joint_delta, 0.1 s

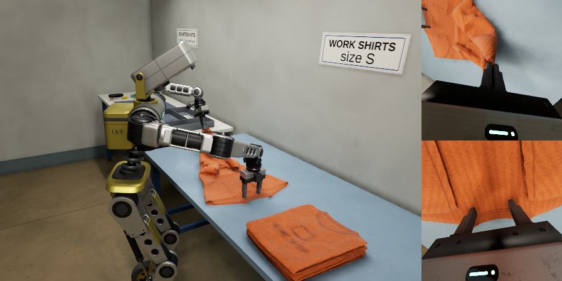R joints 82 13 -108 67 -89 69 -63, 511 -64 14, 0 0 -100, 89 46 0, 70. L joints 69 108 -73 120 114 -69 34, 306 393 184, 19 -37 -91, -42 81 -42, 3. Torso joints 418. Base. Camera 242 -1301 724, 6 94 -34, 100 -5 2

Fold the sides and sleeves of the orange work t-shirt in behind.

R497499498498497496501499 L489516455474517535432498 B500500500
